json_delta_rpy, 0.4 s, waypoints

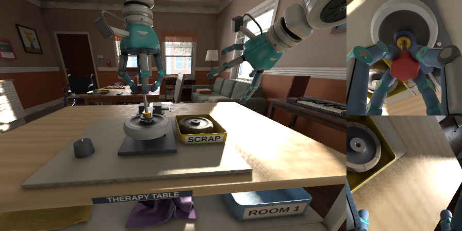R 548 -236 209, 76 23 -60, 29 -96 0, 126, tips 0 -82 118, 82 0 118, 0 82 118, -81 0 118. L 498 19 187, -1 0 -100, -18 98 0, 27, tips 0 20 123, 20 0 123, 0 -21 122, -21 0 122. Camera 169 -12 234, 93 -12 -35, -13 -99 0

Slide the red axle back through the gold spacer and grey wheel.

{"right": {"position": {"x": -0.1, "y": 0.0, "z": 0.1}, "thumb": {"thumb_x": 0.0, "thumb_y": -0.3, "thumb_z": -0.2}, "index": {"index_x": 0.0, "index_y": 0.0, "index_z": 0.1}, "middle": {"middle_x": 0.0, "middle_y": 0.0, "middle_z": -0.4}, "ring": {"ring_x": 0.4, "ring_y": 0.0, "ring_z": 0.0}}, "left": {"position": {"x": 0.1, "y": -0.9, "z": -10.2}, "grip": 0.10, "thumb": {"thumb_x": 0.0, "thumb_y": -15.9, "thumb_z": -7.3}, "index": {"index_x": -21.0, "index_y": 5.0, "index_z": -11.0}, "middle": {"middle_x": -2.0, "middle_y": 20.0, "middle_z": -10.7}, "ring": {"ring_x": 22.0, "ring_y": 4.0, "ring_z": -12.0}}}
